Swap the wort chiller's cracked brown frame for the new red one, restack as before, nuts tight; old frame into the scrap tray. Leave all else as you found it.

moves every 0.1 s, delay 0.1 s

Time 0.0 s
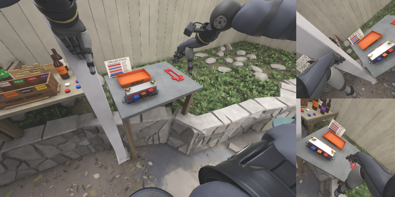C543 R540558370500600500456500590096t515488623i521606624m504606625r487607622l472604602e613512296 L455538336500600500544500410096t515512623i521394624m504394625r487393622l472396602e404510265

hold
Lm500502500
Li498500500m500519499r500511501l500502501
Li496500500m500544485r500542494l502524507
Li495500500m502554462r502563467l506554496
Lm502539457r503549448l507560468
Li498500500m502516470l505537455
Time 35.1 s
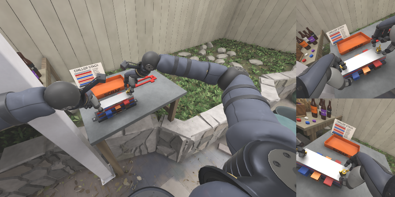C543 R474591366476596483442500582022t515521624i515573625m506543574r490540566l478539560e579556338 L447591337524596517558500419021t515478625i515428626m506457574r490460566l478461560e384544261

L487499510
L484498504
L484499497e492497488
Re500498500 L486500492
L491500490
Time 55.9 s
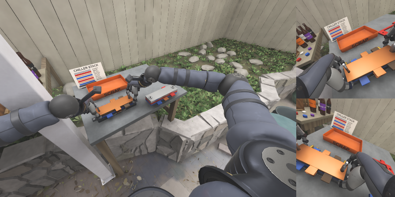C543 R476604367475596484443499582034t515512624i515580626m506543567r490540560l479540554e582561337 L438604339523596518558501418034t515488624i515421625m507457567r490460560l479460554e380558256

R500470499 L500470499e500484501
R500466499 L500467499e500481501
R501467500m500501498r500501499l500501498e500490501 L501467500m500499498r499499499l500499499e501482502
R506470505e501489500 L506470505e505485507
R512475511 L512474510e511485514
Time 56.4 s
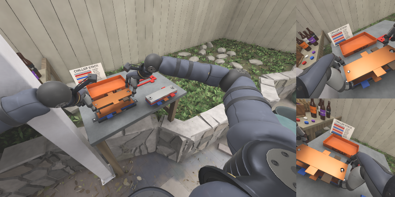C543 R477589367475596484442499582034t515512624i515579625m506544563r490541557l478541551e582555338 L438589340523596518558501419035t514488624i515421625m507456564r490459557l478458552e381551258

R521484520r499501499 L521484519m500499499r500499499l500500499
R529495525 L528494525
R532500528 L532499528
R531500528 L531500528
R530498527 L530499527e530496526
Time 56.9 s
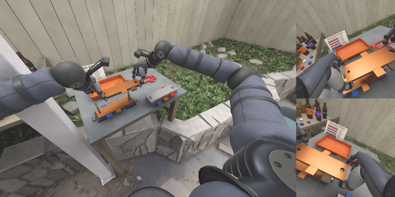C543 R489584379475596484443499582035t515512624i515579625m506544563r490542556l478541551e588554334 L451584352523596517558501418035t515488625i515421625m507455562r490458556l478458551e394547272

R531498527 L530499526
R531499527 L531498527
R531499528 L531499527
R531499528e504498498 L531499527
R531499527e503496499 L530499527
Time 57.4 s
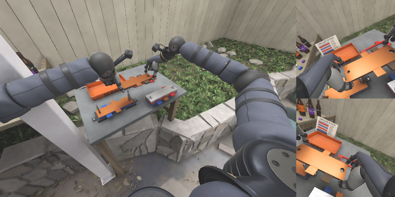C543 R506584395475595484442499582035t515512624i515579625m506544563r490542556l478541551e592555332 L467584367523596517558501418035t515488625i515421625m507455562r490458556l478458551e413547285

R531498527 L530499527
R530500527 L530500526e541499514
R529506526 L529507525e542501512
R526515523 L526515523e541506510
R519526517 L519526517e530513506
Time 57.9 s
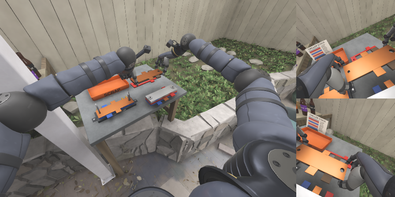C543 R522586409475595484442499582035t515512624i515579625m506544563r490542556l478541551e591556333 L484586382523596517558501418035t515488625i515421625m507455562r490458556l478458551e435548292

R512533511 L511533511
R505539504 L504539504
R501538500 L501539500t500483498r500499500
R500532499 L499533499
R500525499 L499525499
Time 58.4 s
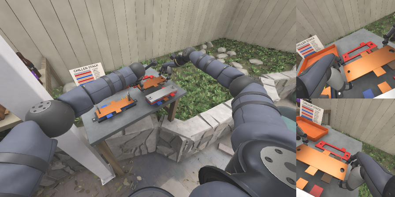C543 R527606413475596484442499582035t515512624i515579625m506544563r490542556l478541551e591563332 L488606386523596518558501418035t515488625i515421625m507455562r490457556l478458551e441559293

R500516499 L499517499
R500509499 L500510499
R500503499 L500503499
R500501499
hold
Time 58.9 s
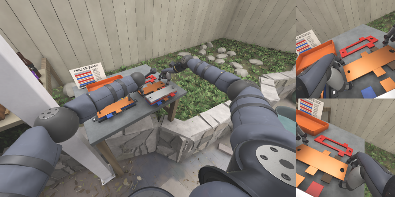C543 R527612414475596484442499582035t515512624i515579625m506544563r490542556l478541551e590565332 L488612386523596518558501418035t515488624i515421625m507455562r490457556l478458551e441562293

hold
Rt501509499i501492499 Lt500492499i501509499
R500500500t500499500i500499500 L500500500t500501500i500501500
Rt500498500i500501500 Lt500502500i500499500
R500499500t500497500i500502500 L500498500t500503500i500498500
R500496499t500496500i500503500 L500490499t500504500i500497500
R499493500t500494500i500506500m500499503r500499502l500499501 L499480497t500505500i500494500m500501503r500501502l500501501e494485501
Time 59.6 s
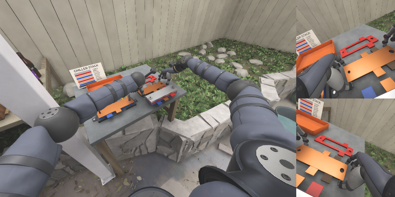C543 R527612413475596484442499582039t515509624i515583625m506544563r490542556l478541551e590565332 L488611386523596518558501418040t515491624i515418625m507455562r490457556l478458551e441561293

R495490501501500499500t500496500i500505500m500500506r501497503l501498505 L495470490t500503500m500501506r500500504l501503503
R491490502501500498500t500499500i500502500m500499507r500499506l500499504 L490465482r500501504l501502505
R485491504502500497500m500500506r500500504l500499503 L484470470m500500506r500503504
R481494505503500496500m500500505r500500503l501499504 L479480460m500500506r500502504l500500502
R477495506503500496500r500500502l501499504 L477488455r500501505l500499503
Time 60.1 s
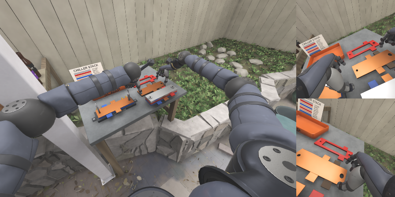C543 R521607415479597487442499582044t515506624i515587625m506544572r490540562l478539556e586563335 L482596374523596518558502419045t515494624i515412625m507456571r490460562l479461556e425552290

R476495507503500496500m500500502r500500502 L477491453e456492483
R475496508503500496500r500500502 L477492453l500500502
R475495507504500495500m500500501r500500502l500500501 L476492453
R475495507504500495500r500500502e479492508 L477493453499500499500l500500501
R475494507504500495500 L477493453m500501501l501500501
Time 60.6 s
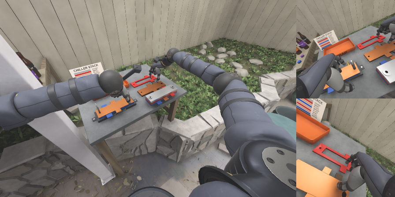C543 R508605420487599492442499582044t515506624i515587625m506544574r490540565l478539559e575560339 L470591348523595519558502419045t515494624i515412625m507456574r490460566l478460559e402550279

R476495507503500495500 L477493453e467495474
R476496507503500496500 L477493453e470494473
R479497507503500496500 L477492454498500500500e470495471
R482499506503500497500 L477492454e472494469
R487504504502500498500 L478494456
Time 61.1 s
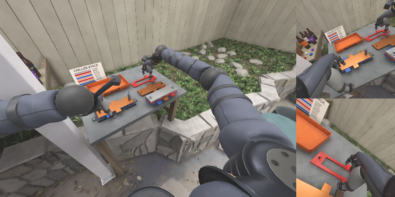C543 R496603423495600498442499581044t515506624i515587625m506544574r490540566l478539559e563558342 L458587323524595518558501419045t515494624i515412625m507457575r490460566l479460559e386547264

R492508502 L481497461
R497509501501500499500 L488505474
R499507501 L494512488
R500504500 L498510496
hold
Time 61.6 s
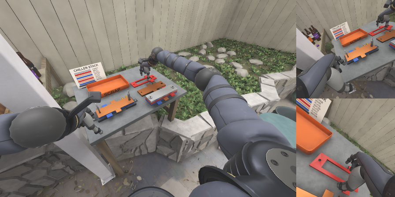C543 R494606424497600499442499581044t515506624i515587625m506544574r490540566l478539559e560559343 L452589311524596517558500419045t515494624i515412625m507457575r490460566l479460559e379549254

hold
hold
R500500500
hold
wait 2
R499507499
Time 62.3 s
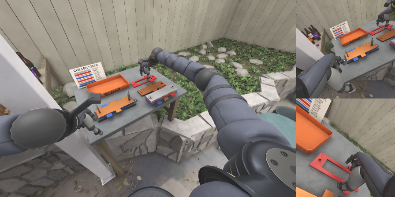C543 R494606424497600499442499581044t515506624i515587625m506544574r490540566l478539560e560559343 L452589311524596517558500419045t515494624i515412625m507457575r490460566l479460559e379549254

R498513499500499500500
R499513499
R499509500
R500505499
hold
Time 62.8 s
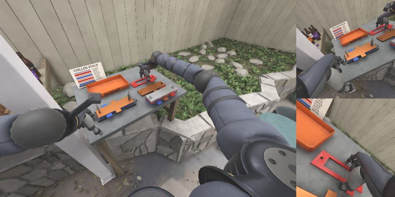C543 R494612424497600499441499581044t515506624i515587625m506544574r490540566l478539560e559562343 L452589311524596517558500419045t515494624i515412625m507457575r490460566l479460559e379549254

hold
hold
Rt500508500i500492500
Rt500512500i500488500
Ri500488500
Rt501500500i500499500
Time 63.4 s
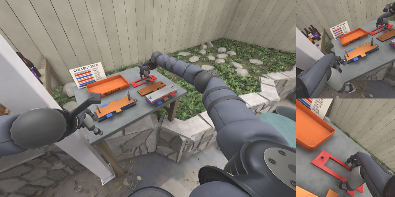C543 R494612424497600499441499581036t515511624i515581626m506544574r490540566l478539560e560562343 L452589311524596517558500419045t515494624i515412625m507457575r490460566l479460559e379549255

Rt501504500i501495500m500500499r500500499l500501499
Rt501509499i502491499m500500497r500500497l501500497
R499498501t500510499i501490499l501501497
R498492502t500511499i501489499m500500497r500500497
R498483502t500512499m500500497r500500497l501501498
R500475501m500500497l500500498
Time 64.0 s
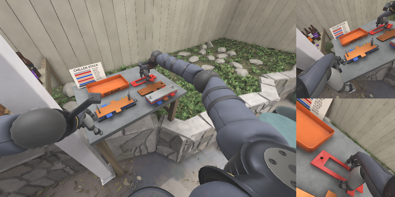C543 R493608424497600499441499581035t515511624i515580626m506544570r490540562l479540556e559560343 L452589311524596517558500419045t515494624i515412625m507457575r490460566l479460559e379549254

R500468500m500500497r500500497l500500498e499483502
R500461499e501478501
R498460494t501511499m500500497r500501497l500501498
R494462486
R488470475m500500497l500501498
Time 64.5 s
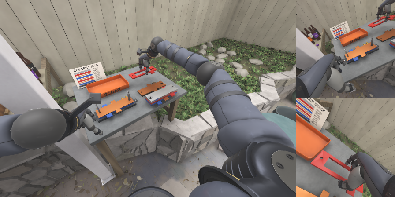C543 R492589421497600499441499581035t515512624i515580626m506544566r490541558l479541553e560551343 L452589311524596517558500419045t515494624i515412625m507457575r490460566l479460559e379549254

R483482465r499501498l500501498
R481493458
R480498455m500501499r500501499
R479500455
R479500455499501500500e504496499
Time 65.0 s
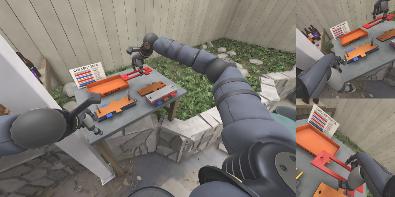C543 R482585400497600500441498581035t515512624i515580626m506545563r490542556l478542551e568549341 L452589311524596517558500419045t515494624i515412625m507457575r490460566l479460559e379549254

R479501455e502494499
R479501455
R479501454
R479499454
R479500456
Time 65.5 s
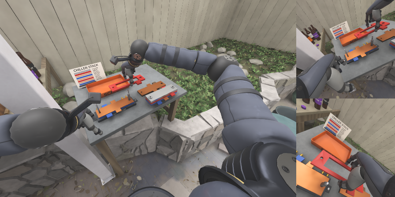C543 R471585375497600499442499582035t515512624i515580626m506545563r490542556l478542551e566547342 L452589311524596517558500419045t515494624i515412625m507457575r490460566l479460559e379548254

R480500458
R483500464
R488500474e490494501
R493500484e493496501
Re497498500
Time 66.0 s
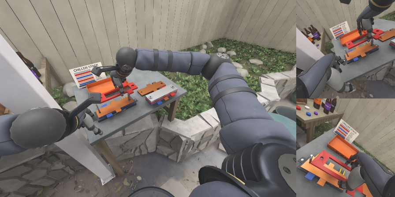C543 R463585358497600499442499582035t515512624i515580626m506545563r490542556l478542551e561545343 L452589311524596517558500419045t515494624i515412625m507457575r490460566l479460559e379549254

hold
R500500500
hold
hold
hold
hold
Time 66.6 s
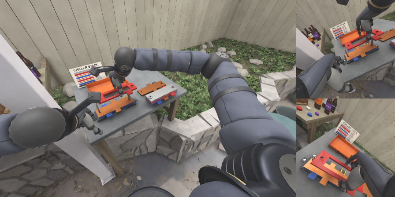C543 R463585358497600499442499581035t515512624i515580626m506545563r490542556l478542551e560544342 L452588311524596517558500419045t515494624i515412625m507457575r490460566l479460559e379548254

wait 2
R494500496500501500500
R488500492
R486502491
R490503493
R495505496
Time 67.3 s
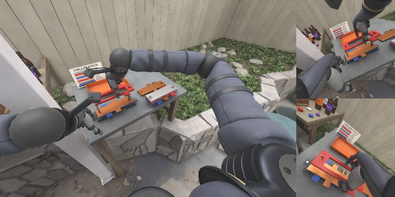C543 R459585355497600499443499582035t515512624i515580626m506545563r490542556l478542551e555545343 L452588311524596517558500419045t515494624i515412625m507457575r490460566l479460559e379548254

R499506498
R500508499
R500510500
R500514500
R500517500
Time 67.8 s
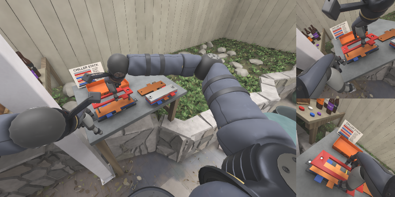C543 R458590354497600499443499582035t515512624i515580626m506545563r490542556l478542551e555547343 L452588311524596517558500419045t515494624i515412625m507457575r490460566l479460559e379548254

R500519500
R501519500
R501519500
R500518500e500506501
R500514500
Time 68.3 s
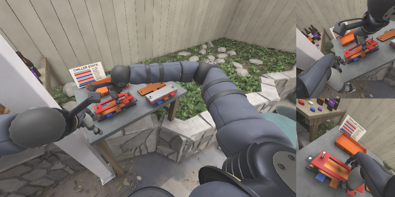C543 R458600354497600499443499582035t515512624i515580626m506545563r490542556l478542551e555552343 L452588311524596517558500419045t515494624i515412625m507457575r490460566l479460559e379548254

R500510500
R500505499
hold
Rt502511499r499501500
R500500500
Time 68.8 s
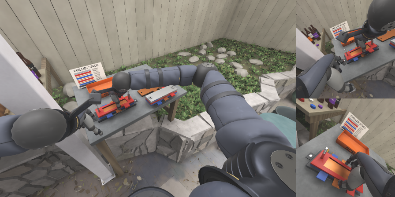C543 R458605354497600499443499582035t516512624i515580626m506545563r490543556l478542551e555554343 L452589311524596517558500419045t515494624i515412625m507457575r490460566l479460559e379549254

Rt501508500i500492499r500501500 Lt500501500i500498500
Rt500503500i500497500r501500500
R500499500t499499500i500501500 Lt500501500
Rt499498500i500502500r500499500
R500497500t500497500i500503500
R502490501t500496500i500504500
R505483504t500495500i500507500m500499505r500498503l500499504 L501499501
R517484514499500502500m500498507r500499506l500499503 L503493505
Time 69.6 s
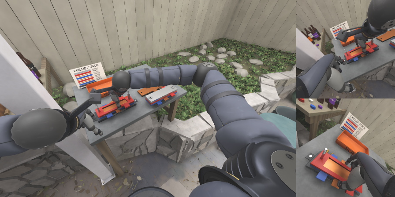C543 R458602355497600499443499582042t515507624i515585626m506545563r490542556l478542551e556553343 L452589311524596517558500419046t515495624i515411625m507457575r490460566l479460559e379549255

R529490525498500503500m500499507r500499506l501498506 L506488512
R538496532497500503500m500500506r500500503l500499503e540501493 L514494526
R541501534497500503500r500500502l500500503e541502492 L521503540
R541503535498500504500r500500502l500500502e540503489 L524509548
R541504535498500504500m500500501 L524510549
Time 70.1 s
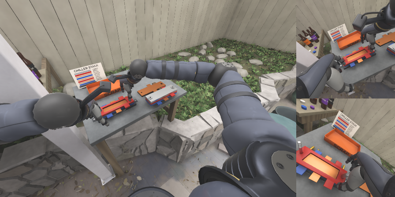C543 R475599369492600495443499582047t515504624i515589626m506543573r490540563l478540557e576553339 L458588325524596517558500419046t515495624i515411625m507457575r490460566l479460559e388548267

R541502535498500504500r500500502 L524509549501500500500
R540502534498500504500m500500501l501500501 L524508549e533504528
R540502534497500504500 L525508550e536502527
R541502534497500504500r500500501 L525509550e538503525
R541503535498500503500 L524509550e540504523
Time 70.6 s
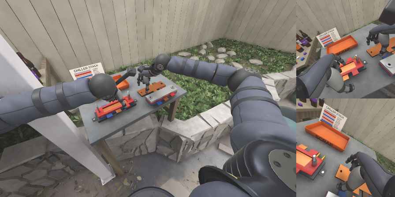C543 R497600388484598490443499582047t515504624i515589626m506543574r490540565l479540559e590556333 L471593352524596517558500418046t515495624i515411625m507457575r490460566l479460559e407551282

R540503534498500503500 L524509549
R540502534498500504500 L524508549502501500500
R540503534498500504500 L524510549
R538504533498500503500 L522515545501500500500
R534506529498500502500 L519520537
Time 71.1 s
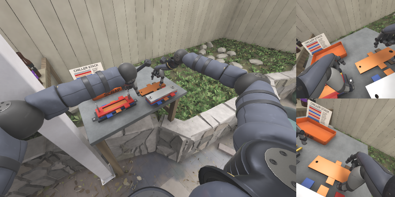C543 R518601407477596486443499582047t515504624i515589626m506543574r490540566l479540559e593559332 L484598378524596517557500418046t515495624i515411625m507457575r490460566l479460559e432554292

R522511518499500501500e495502503 L511522523
R509514507 L503520509
R502508502 L499512502
R500503500
hold
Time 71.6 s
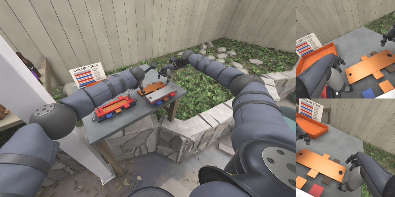C543 R527606414476596484443499582047t515504624i515589626m506543574r490540566l479540559e591560333 L488607387524596517557501418046t515495624i515411625m507457575r490460566l479460559e441559293

hold
hold
hold
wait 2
R500506499500499501500t500502500i500498500 L500506499
R500512499t500505500i500496500m500500499r500500499 L500512498500499500500t500495500i500505500m500500499
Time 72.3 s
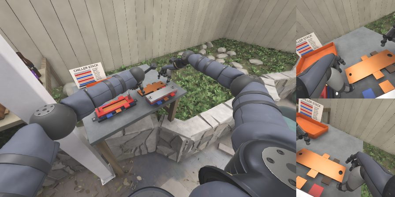C543 R526606414476596484443499582047t515504624i515589626m506543574r490540566l479540559e591561332 L488607387524596518557501418046t515495624i515411625m507457575r490460566l479460559e441559293

R500512500500499500500t500502500i500498500m500501500r499500500 L500513498t500499500i500502500m499500500e500502500
R499509500500499500500t500506500i500495500m500500499 L500509499t500494500i500505500m500500499e499501499
Rt500499500i500501500m500500501 Lt500501500i500499500m500499500
L500501499
Lm500500501
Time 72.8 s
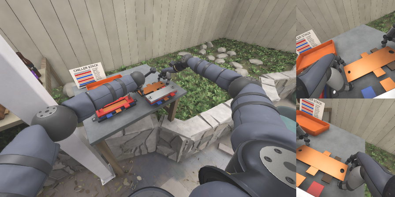C543 R526611413475596484441499581041t515508624i515586626m506543574r490540566l479540559e591562332 L488611386523596518558501419042t515492624i515414625m506456574r490460566l479460559e441561293

hold
hold
R500500500 L500500500
L500501500
R500501500
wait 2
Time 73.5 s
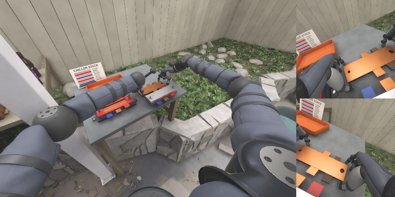C543 R526611414475596484441499581043t515507624i515587626m506544575r490540566l479540559e590562332 L488612386523596518558501419044t515494624i515413625m506457575r490460566l479460559e441561293

hold
Rt500508500i500493500 Lt500492500i500508500
Rt500511500i500489500 Lt500488500i500512500
Rt500511500i500489500 Lt500489500i500512500
Rt500502500i500498500m500500499 Lt500498500i501503500m500500499
Rt501510499i501490499m500500497r500500498l500500498 Lt501490499i502510499m500500497r500500498l500500499
Rt502518497i502482497r500500497 Lt501482497i502518497r500500497l500500497
Rt502521497i502480497m500500497l501500497 Lt501479497i502521497m500500497r500500497
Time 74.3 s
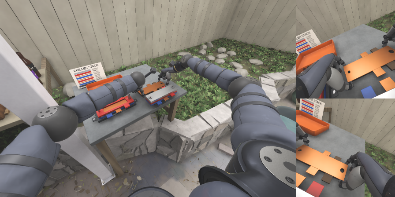C543 R526611414475596484441499581034t515513625i515581626m506544573r490540565l479540558e590562333 L488612386523596518558501419035t515488625i515420626m506456573r490460565l479460559e441561293

Rt501523496i502477496m500500497r500500497 Lt501477496i502523496m500500497r500500497l501500498
R500498499m500500497r500500497l501500498 L500498500m500500497r500500497l501499498
R500495499t501523496m500500497l500500498 L500495500m500500497r500500497l500499498
R500488500m500500497r500500497l500500498 L500488500m500500497r500500497l500500498
R499480500 L500480499m500500497r500500497l500500498
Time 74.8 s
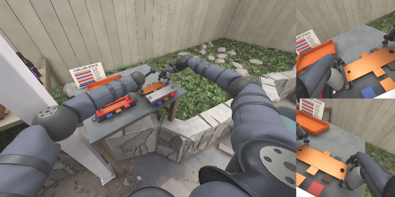C543 R527610413475596484441499581034t515513624i515580626m506544568r490540561l479540555e591562332 L488611386523596518558501419034t515487624i515420625m506456568r490460560l479459555e441560293

R499472499m500500497r500501497l500501498 L499474499
R500467499 L499468499m500500497r500499498l500499498
R498465498m500500497l500501498 L498465497
R496465496 L496464495e493479499
R490469490m500501498r500501499l500501499 L490469490m500499499r499499499l500499499
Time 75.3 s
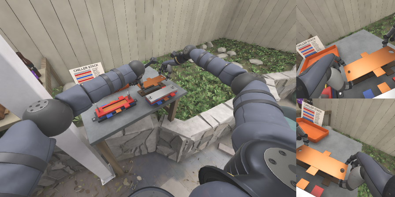C543 R526595413475596484442499581034t515513624i515580626m506544564r490541557l478541552e591556332 L488595385523596518558501419034t515487624i515420625m506456564r491459557l478459552e439552293

R483475484 L482475484
R476483479e505492498 L476484479
R473492476r500501499e505494497 L473492476r500498499
R473497474e504497498 L472498475
R473499474e502499499 L472500475
